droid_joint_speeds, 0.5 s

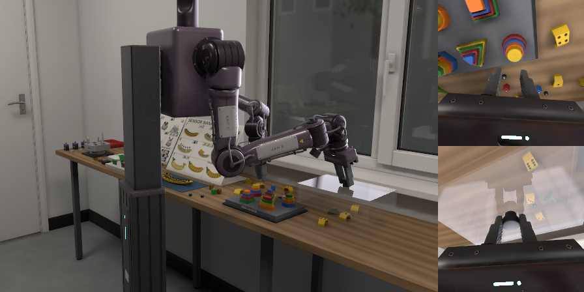R joints 2 -4 14 109 -19 -89 4, 511 -275 170, 35 0 -94, -1 100 -1, 29. L joints 64 36 -95 102 -67 -34 149, 421 112 97, 18 -1 -98, 3 100 0, 33. Torso joints 827. Base. Camera -483 -1344 556, 43 88 -19, 90 -44 1

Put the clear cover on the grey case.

[-0.29, 0.33, -0.79, 0.29, 0.22, 0.00, 0.66, 1.00, -0.04, 0.71, -0.04, 0.26, 0.28, 0.07, -0.19, 0.70, -0.001, 0.000, 0.000, 0.000]
